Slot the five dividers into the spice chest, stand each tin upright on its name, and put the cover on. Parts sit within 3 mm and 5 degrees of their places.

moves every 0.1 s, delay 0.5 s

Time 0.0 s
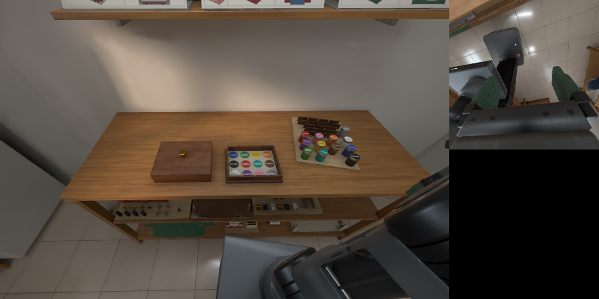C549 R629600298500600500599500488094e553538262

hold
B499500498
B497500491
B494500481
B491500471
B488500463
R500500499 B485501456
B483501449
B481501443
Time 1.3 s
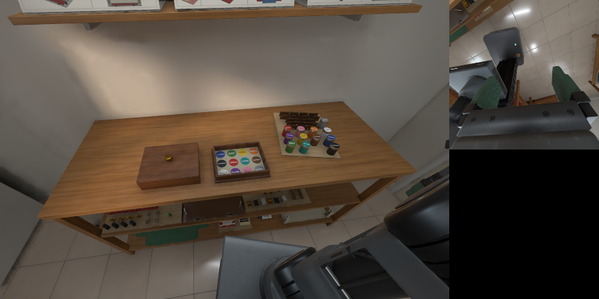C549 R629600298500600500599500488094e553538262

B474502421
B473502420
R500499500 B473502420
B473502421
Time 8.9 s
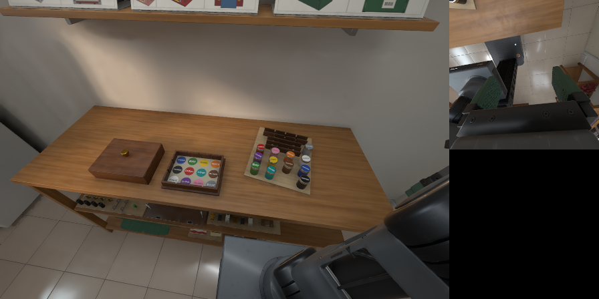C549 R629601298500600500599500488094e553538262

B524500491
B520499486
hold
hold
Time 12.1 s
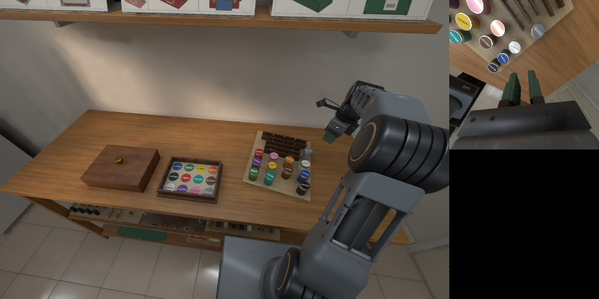C549 R599621376497600508570497571017e564552298

R484525547503485499500
R485530542502490499500
R487534536501494499500
R493533523
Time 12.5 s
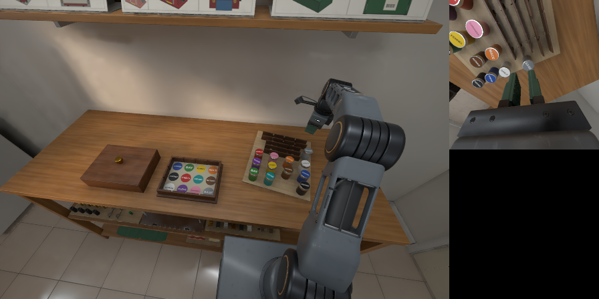C549 R591629397495599510547493588017e564564313

R498528510
R501515502
hold
hold
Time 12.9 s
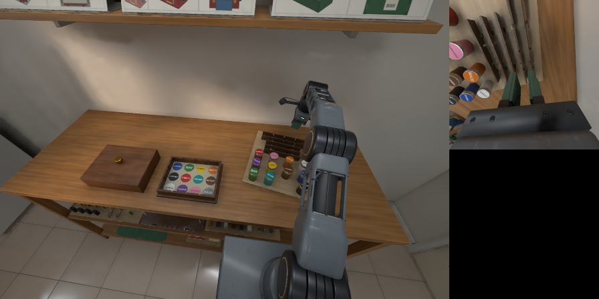C549 R584642415495599512532490594017e563586328

hold
hold
R503510502
R505521503501501500500
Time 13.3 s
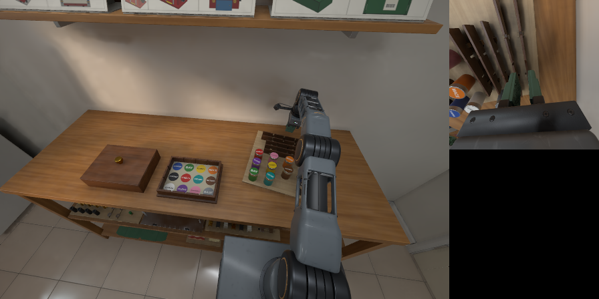C549 R583649418495599512531490594017e563592330

R506527503
R505526503
R503526503
R501523503
R500517502
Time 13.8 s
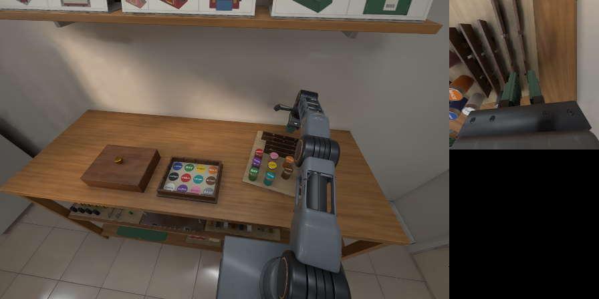C549 R584654418495599513532489594017e564595331

R500512501
R500506500
R500502499500501500483
hold
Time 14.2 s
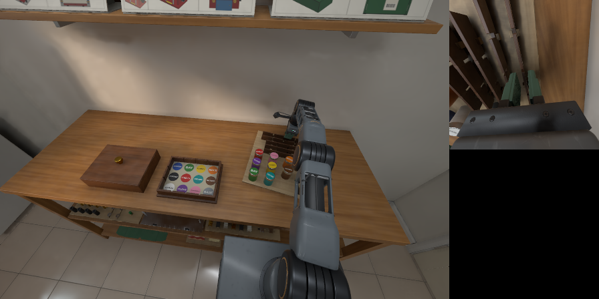C549 R586665420495599513532489594017e565603332

hold
R500500499
hold
hold
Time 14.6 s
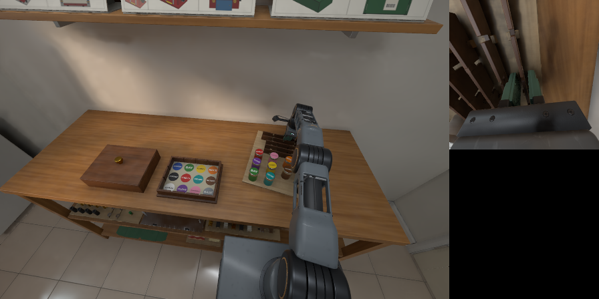C549 R586668420495599513533489594017e565605333

R500493500
R499486499
R497477498501500500500
R493475496
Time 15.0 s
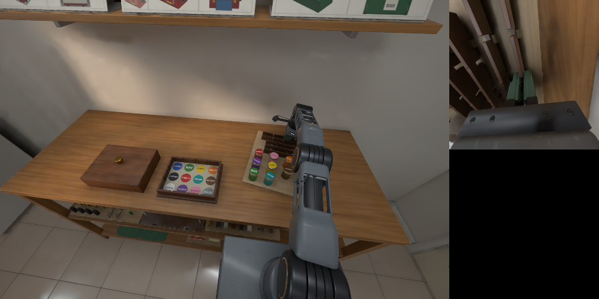C549 R586668419495599513532490594004e565604332

R481475489
R468477480
R459482475499498500500
R456488474498497501500
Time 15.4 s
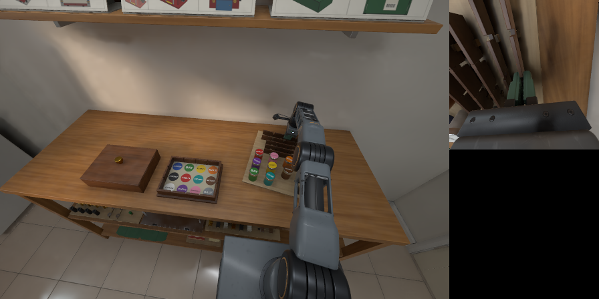C549 R585663419495599513533489594004e564599332

R456493474498497501500
R455495473498498500500
R454496473498498500500
R454497473498497501500
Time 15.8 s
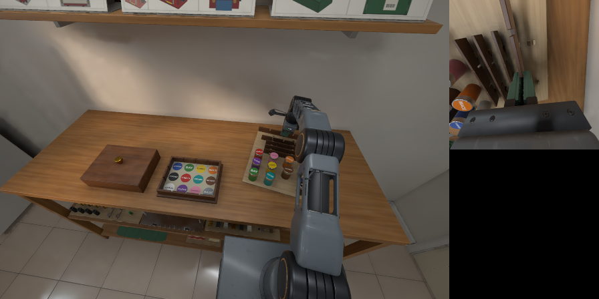C549 R573653412495599513532489594004e558579325

R455498473498497501500
R455498473498497501500
R455497474498497500500
R455497474498498500500
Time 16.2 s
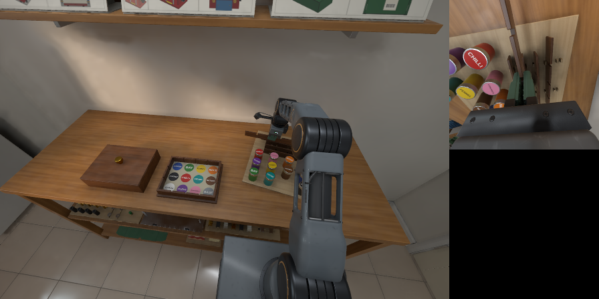C549 R553650400495599511528491596004e549565317

R455498474498498501500
R455498474499497501500
R455497474499497501500
R455497474498497501500
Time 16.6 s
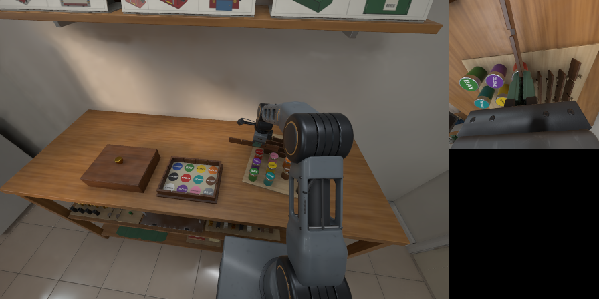C549 R530649387494599508523494597004e540558310

R455497474498497501500
R455498474498497500500
R456497474499498500500
R455497474499498501500
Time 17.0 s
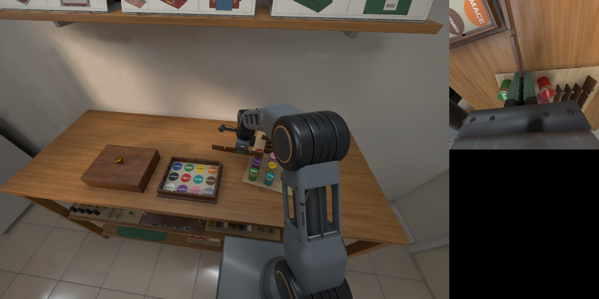C549 R512648377493600506520495598004e533553303

R455498474498497501500
R455500474498497501500
R457505475
R461511478
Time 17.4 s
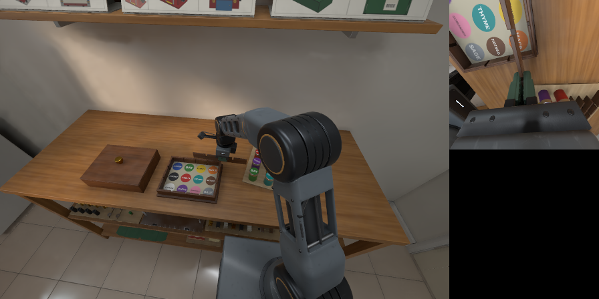C549 R492647365493600504516497599004e526551297

R474517486
R487518493
R497512498
hold
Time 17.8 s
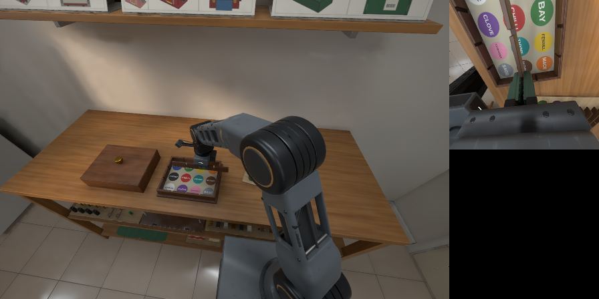C549 R472648354492600502513499599004e518552294

R500500500
hold
hold
hold
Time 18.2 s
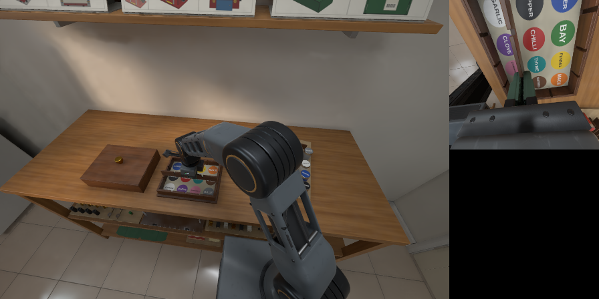C549 R465654349491600501513500599004e513554295

hold
R499505500500499500500
R498510500
R498510501
R499506501
R500503499
R501502499
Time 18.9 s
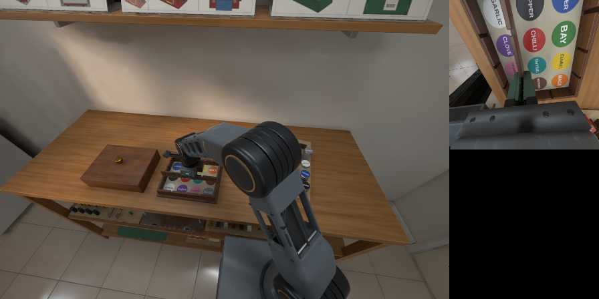C549 R465654349491600501513500599004e513555295

hold
R502501501
R501501501
R500501501
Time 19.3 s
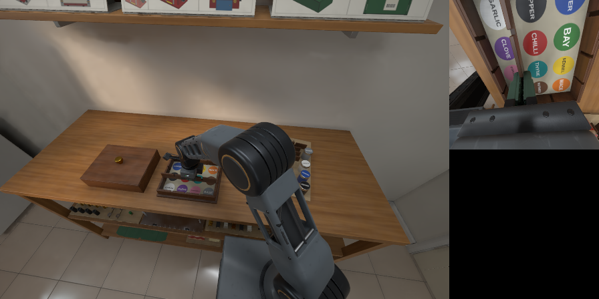C549 R464658349491600501512500599004e512556296

hold
R499501500
R499501499
R500501499
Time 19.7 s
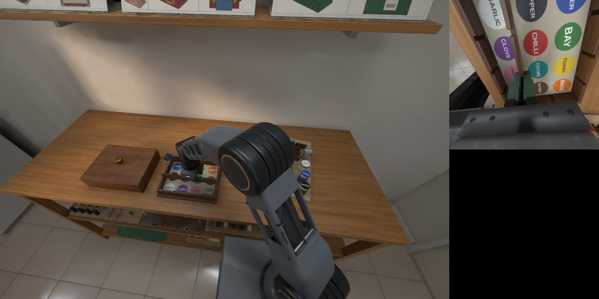C549 R464659349491600501512500599004e512556297

hold
R501500500
hold
hold
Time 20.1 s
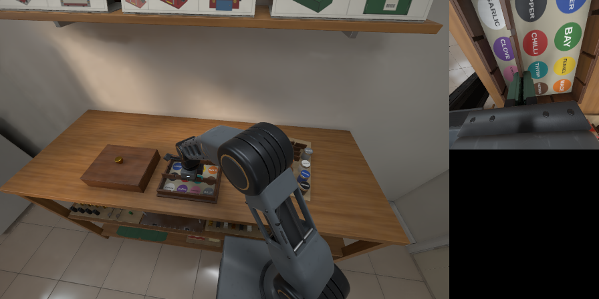C549 R464659349491600501512500599004e511557297

hold
R501503500499500500500
R502507499
R502510499
R502511499
R502511499
R502511499
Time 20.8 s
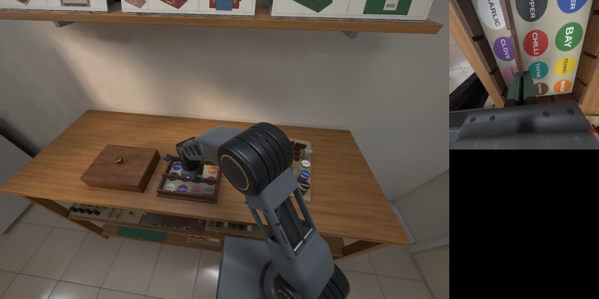C549 R464660349491600501512500599004e511557297

R502509499
R502507499
hold
hold
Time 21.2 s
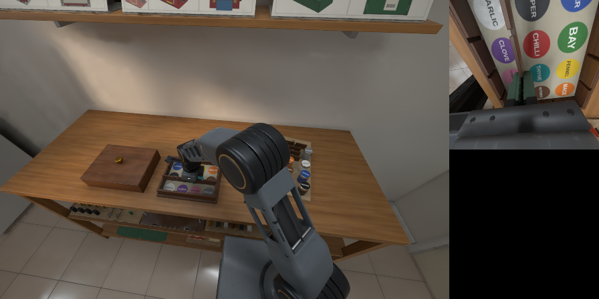C549 R464664349491600501512500599004e510559298

hold
R502501499500500500510
hold
hold
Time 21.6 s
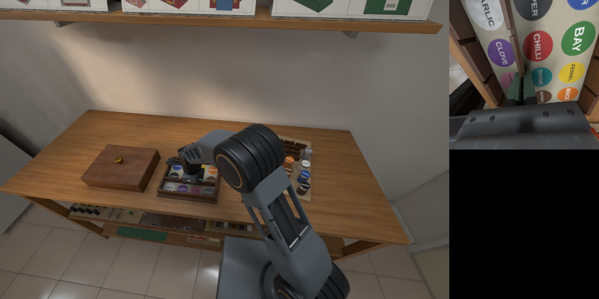C549 R464667349491600501512500599004e509560299

hold
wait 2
R500494500
R500483500
R504471502500500500504
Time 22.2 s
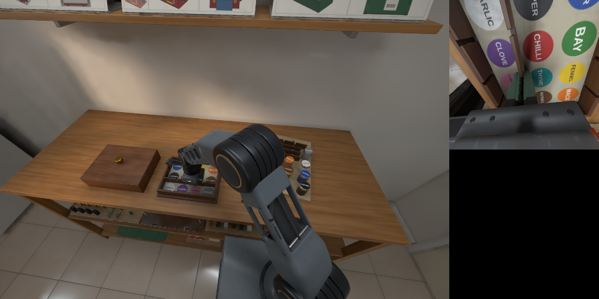C549 R465667349492600501512500599013e509560299

R509463505
R521466511
R534478519499501499500
R542489524499502499500
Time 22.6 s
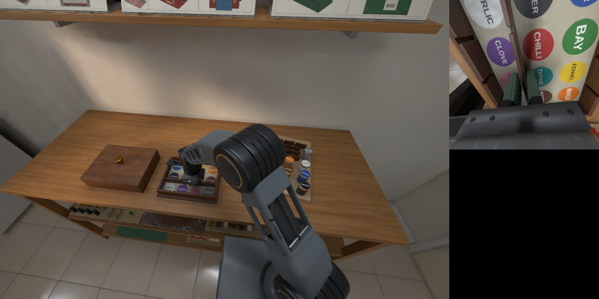C549 R465665349491600501512500599014e510558298

R545496525500503499500
R545499525500503499500
R546500525500502498500
R546500525500502498500
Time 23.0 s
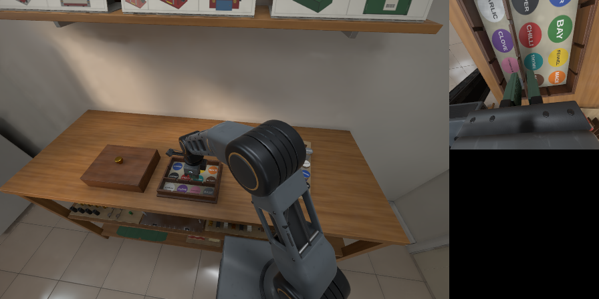C549 R471651353491600501513500599018e518552295

R545500526500503499500
R545500526500503499500
R545500525500503498500
R545500525500503498500
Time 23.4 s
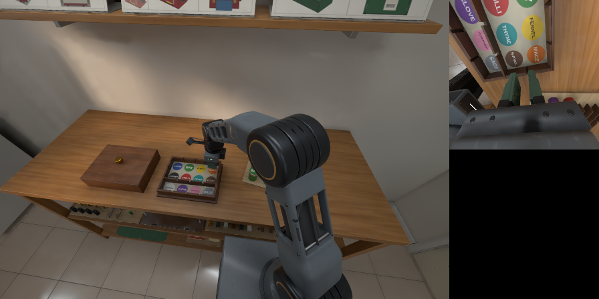C549 R494649365493600500517501599018e526552299

R545500525500503499500
R545500526500503499500
R546500525500503498500
R545500525500502498500
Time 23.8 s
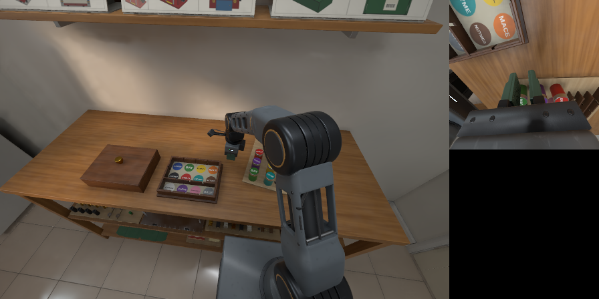C549 R514649377495600500521501598018e533555305

R545500526501502499500
R545500526501503499500
R545500525500503498500
R545500525500503498500
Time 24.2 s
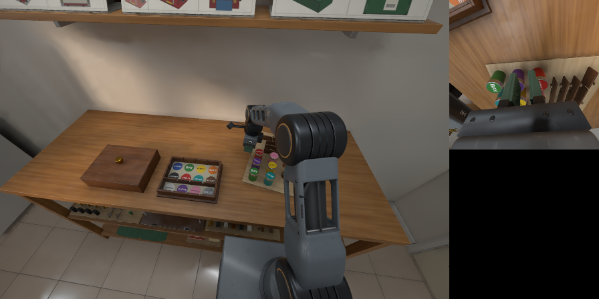C549 R532649387496600500525501597018e540560312

R545501525500503499500
R544505525500502499500
R542510524
R533515519501501499500
